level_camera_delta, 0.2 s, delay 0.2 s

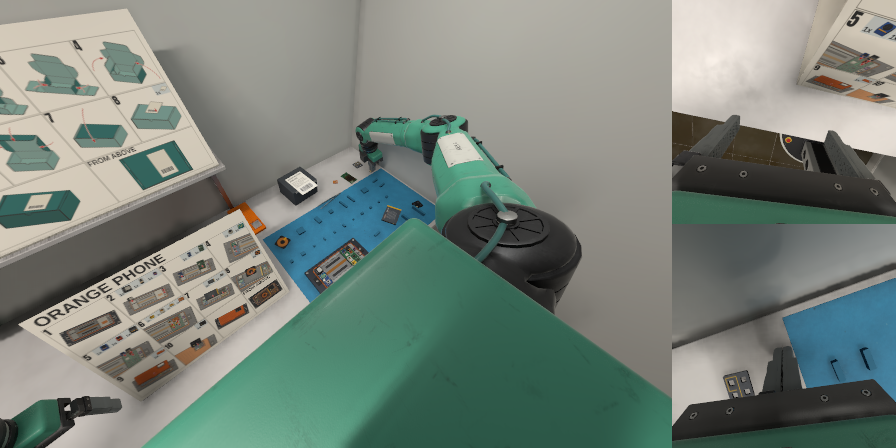R 168 672 819, 23 97 13, 51 0 -86, 0. L -455 534 -64, 0 100 0, 73 0 68, 110. Base. Head -42 53. Camera 688, 0 80 60, 100 0 0

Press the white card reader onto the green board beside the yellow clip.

R495460473500499500499 B500500500
